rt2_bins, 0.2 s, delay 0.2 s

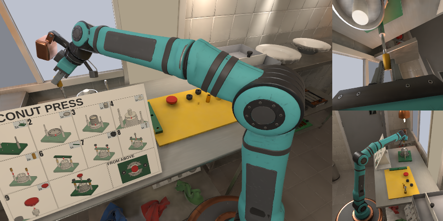R 696 554 200, 26 68 -68, -93 36 0, 19. Base. Camera 4 398 533, 70 -30 -64, -39 -92 1

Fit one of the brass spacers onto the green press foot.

0 128 128 128 128 128 128 231 128 128 128
